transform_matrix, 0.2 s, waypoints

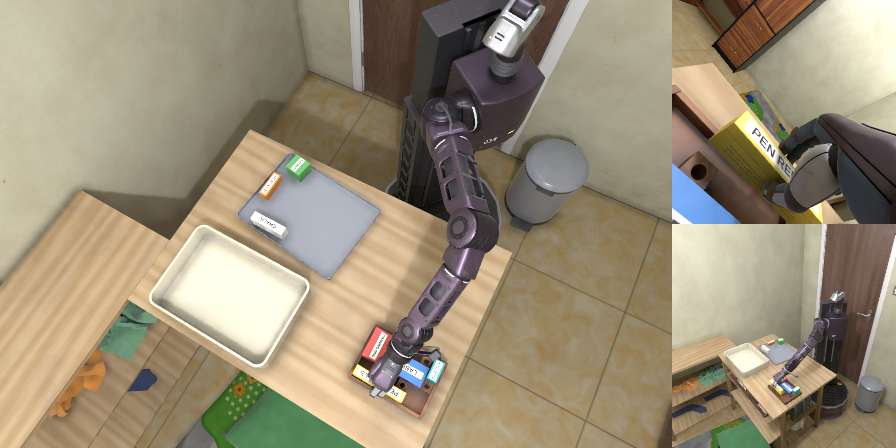R 550 -552 871, -2 -30 -95, 60 -77 23, 23, tips 13 22 104, 20 57 105, 5 57 105, -9 36 47, -18 35 43. Base. Camera 624 -607 2148, -37 9 -92, 39 92 -7
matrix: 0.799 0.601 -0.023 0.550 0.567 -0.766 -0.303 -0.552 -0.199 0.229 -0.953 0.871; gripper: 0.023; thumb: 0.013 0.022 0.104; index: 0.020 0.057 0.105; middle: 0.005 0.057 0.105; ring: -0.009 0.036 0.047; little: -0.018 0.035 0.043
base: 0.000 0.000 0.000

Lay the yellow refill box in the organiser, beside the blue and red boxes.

matrix: 0.789 0.614 -0.019 0.551 0.581 -0.756 -0.302 -0.553 -0.200 0.228 -0.953 0.862; gripper: 0.008; thumb: 0.014 0.036 0.100; index: 0.019 0.051 0.104; middle: 0.005 0.051 0.103; ring: -0.009 0.035 0.047
